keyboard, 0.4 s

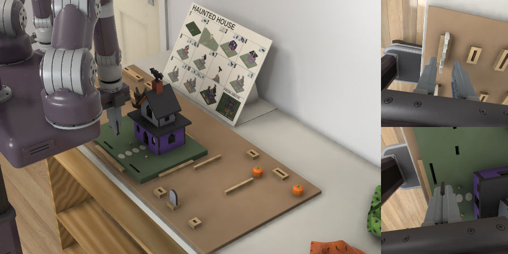R -242 999 1584, 1 100 0, 80 0 60, 5. L -477 1012 1875, 0 100 0, 80 0 59, 28. Base. Camera 1107, -1 54 84, 100 2 0

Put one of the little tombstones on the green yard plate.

R> a25 f10 w86 x5
